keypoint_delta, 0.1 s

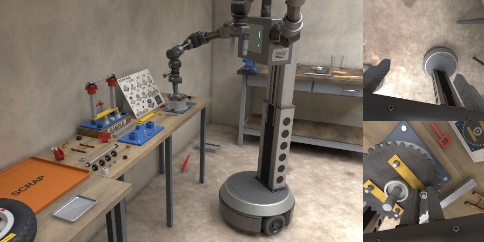R -48 663 2400, 1 100 0, -62 0 79, 13. L 280 245 1637, 0 100 0, -35 0 94, 110. Base. Camera 785, 0 35 94, 100 0 0

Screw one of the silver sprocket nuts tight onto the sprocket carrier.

R500500500509500488490500512 L500500500 B500500500
